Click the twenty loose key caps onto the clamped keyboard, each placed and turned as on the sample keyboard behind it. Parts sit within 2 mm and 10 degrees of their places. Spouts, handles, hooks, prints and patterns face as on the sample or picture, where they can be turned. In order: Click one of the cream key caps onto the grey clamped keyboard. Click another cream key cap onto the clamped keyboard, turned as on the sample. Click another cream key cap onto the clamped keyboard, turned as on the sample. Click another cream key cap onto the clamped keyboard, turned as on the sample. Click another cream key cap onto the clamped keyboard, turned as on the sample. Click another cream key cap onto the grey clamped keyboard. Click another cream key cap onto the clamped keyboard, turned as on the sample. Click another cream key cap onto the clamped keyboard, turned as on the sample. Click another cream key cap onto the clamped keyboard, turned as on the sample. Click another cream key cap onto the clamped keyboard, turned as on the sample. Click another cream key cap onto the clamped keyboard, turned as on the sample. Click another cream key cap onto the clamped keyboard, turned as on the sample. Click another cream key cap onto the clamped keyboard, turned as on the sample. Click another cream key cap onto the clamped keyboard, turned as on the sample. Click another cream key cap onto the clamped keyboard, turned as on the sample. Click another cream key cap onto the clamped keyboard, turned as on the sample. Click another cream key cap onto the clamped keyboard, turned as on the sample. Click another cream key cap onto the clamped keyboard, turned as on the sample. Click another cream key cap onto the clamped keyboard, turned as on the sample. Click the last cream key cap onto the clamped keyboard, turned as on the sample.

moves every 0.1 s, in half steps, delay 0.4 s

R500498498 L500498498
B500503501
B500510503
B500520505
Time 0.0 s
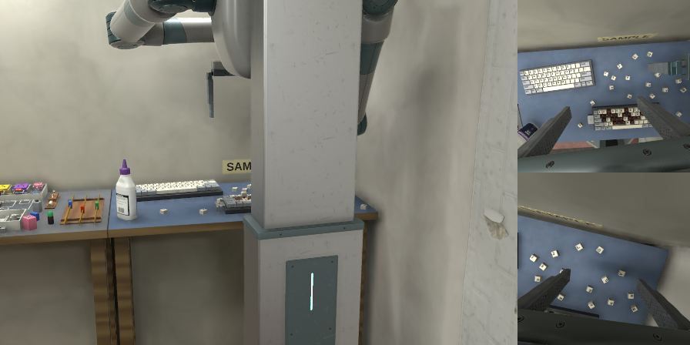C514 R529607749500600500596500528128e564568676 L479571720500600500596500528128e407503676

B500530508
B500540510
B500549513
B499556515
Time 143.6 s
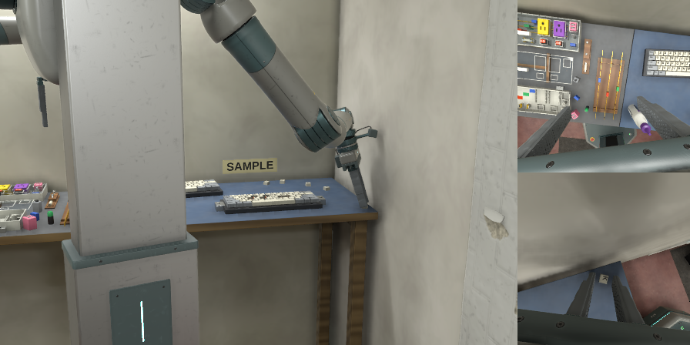C514 R581634684531595492477500403033e535561608 L363571676500600500589500545128e299503619

hold
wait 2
R500498498500500500494
hold
hold
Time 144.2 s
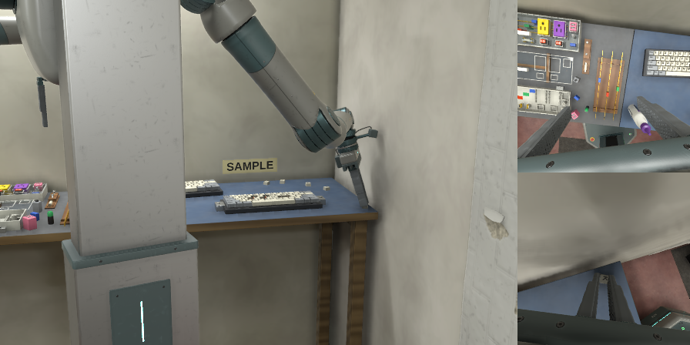C514 R582634683530595493477500403016e535562607 L363571676500600500589500545128e299503619

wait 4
R500478498
R498456498500498500500
R490440498500488500500
R476436496500472502500e526484472
R460446498500444508500e536478454
R448458502500418514500e544468446
R440474504496400524500e550458454
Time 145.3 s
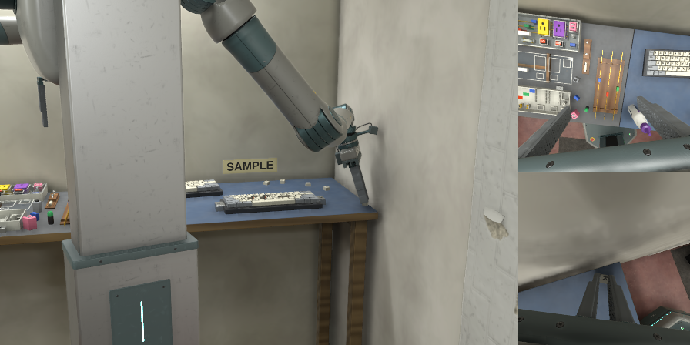C514 R582630684531595493478500403016e536561607 L363571676500600500589500545128e299503619

R436484506490390530500
R432492506484386534500
R428496506480384530500
R426498504480384524500
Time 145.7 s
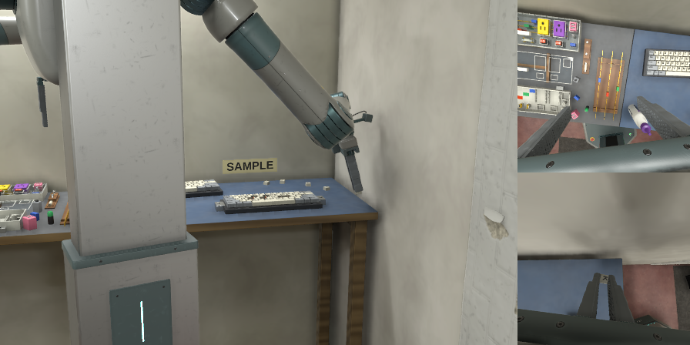C514 R574622684525597504519500402016e543556597 L363571676500600500589500545128e299503619

R426496502484384514500
R428496502490384508500
R428496502496384504500
R428496502498386502500
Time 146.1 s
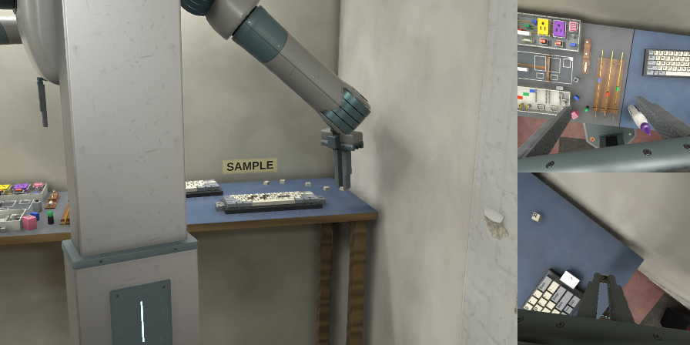C514 R564621685506600504571499429016e550549597 L363571676500600500589500545128e299503619

R428498502500386502500
R428498502504386502500
R428498504510384506500
R428496504516384512500
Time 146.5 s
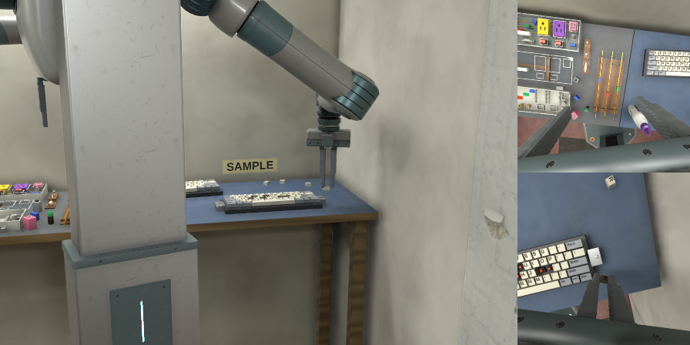C514 R551621686500600500600500490016e556541601 L363571676500600500589500545128e299503619

R426496502520384520500
R426500502520386528500
R428502502518386532500
R430508504512388532500e494496544
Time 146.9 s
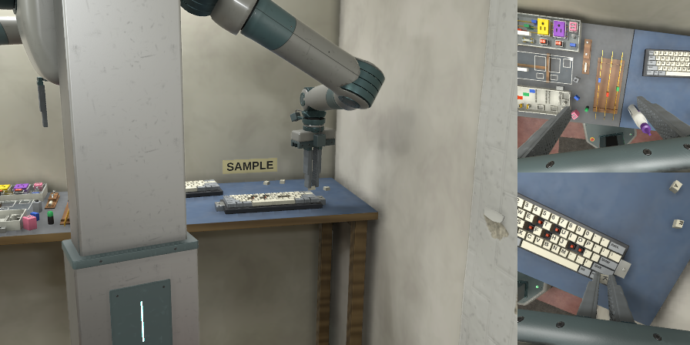C514 R538621688497600504578500562016e560533605 L363571676500600500589500545128e299503619

R434512506506394526500
R446516504502414518500
R462512502502440510500
R480508498502466504500
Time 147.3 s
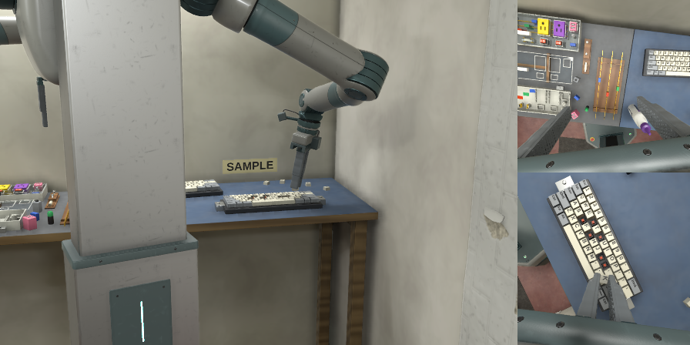C514 R525622688477597505523501597016e562530607 L363571675500600500589500545128e299503619

hold
hold
hold
hold
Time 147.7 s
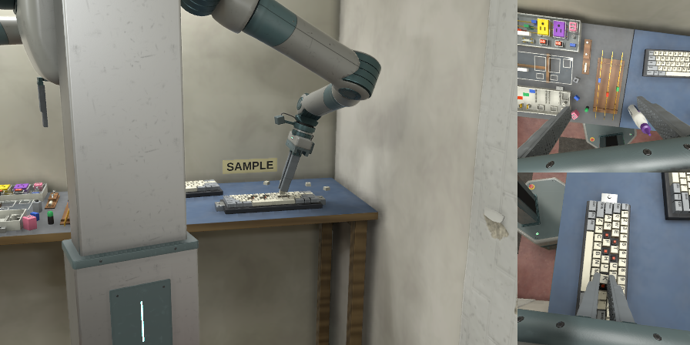C514 R518624689469595494483500599016e560531614 L363572676500600500589500545128e299503619

hold
R498504500
R498510500
R498514498
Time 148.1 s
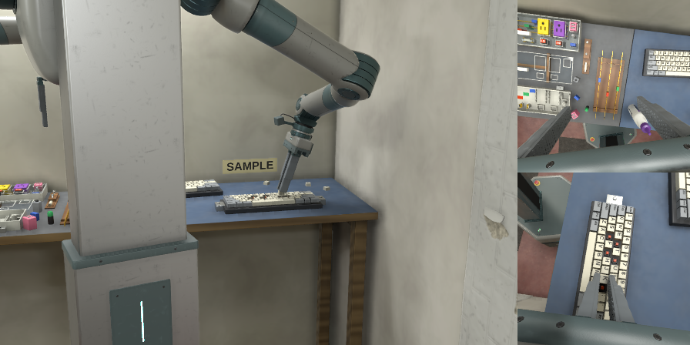C514 R518625689469595494479500598016e559531616 L363571675500600500589500545128e299503619

R498516498
R500512498
R500508498
hold
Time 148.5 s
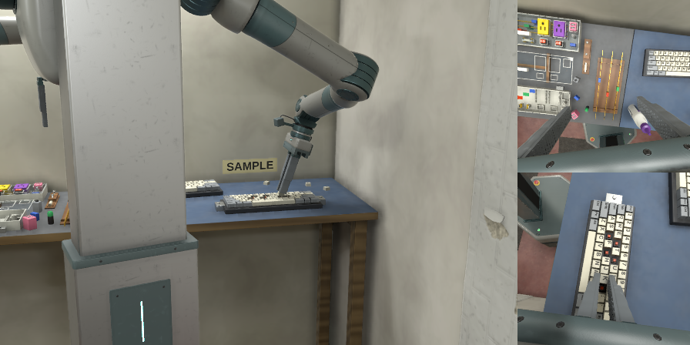C514 R518626689469595494479500598016e558532616 L363571676500600500589500545128e299503619

R500500496500500500510
R500500496500500500505
hold
hold
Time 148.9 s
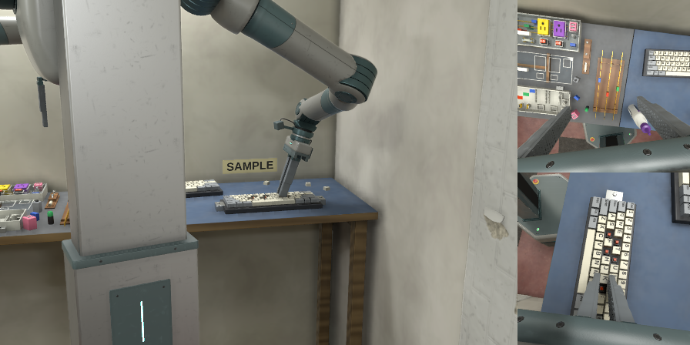C514 R518628690469595494479500598016e558533616 L363571676500600500589500545128e299503619

R498500500
hold
hold
hold
R498494498
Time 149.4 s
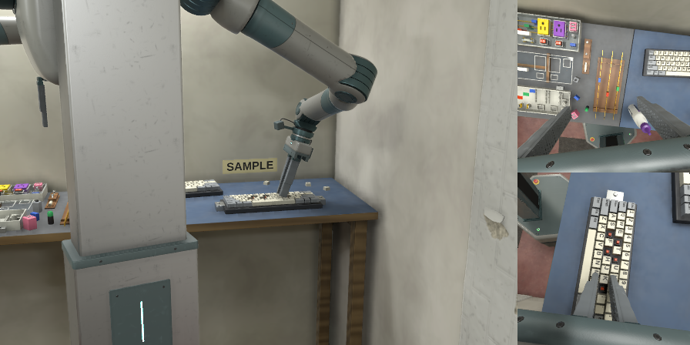C514 R518628689469595494479500598021e558533616 L363571675500600500589500545128e299503619

R498490500500500498500
R498490502502500488500
R498494506504500478500
R496498508508500470500
R496498512508500466500
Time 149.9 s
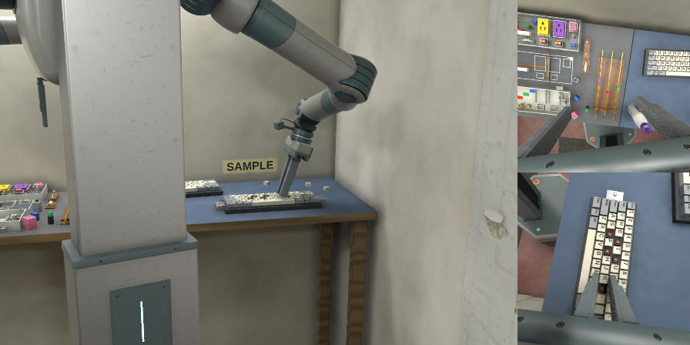C514 R518628689469595494479500598021e558533616 L363571676500600500589500545128e299503619

R496498512508500464500
R496498512508500466500
R498506508506500476500
R498514502
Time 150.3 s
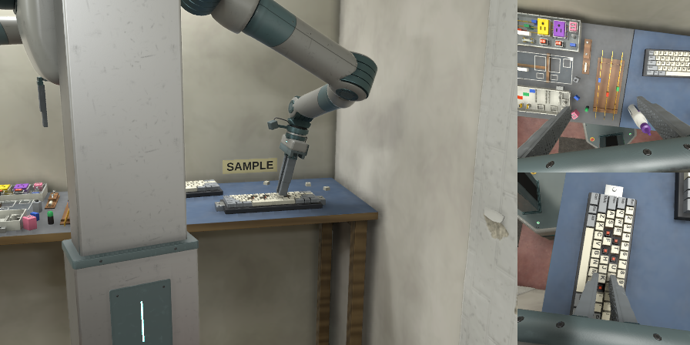C514 R517628691482598496479500598021e558531619 L363571676500600500589500545128e299503619

R500518498
R500516498
hold
hold
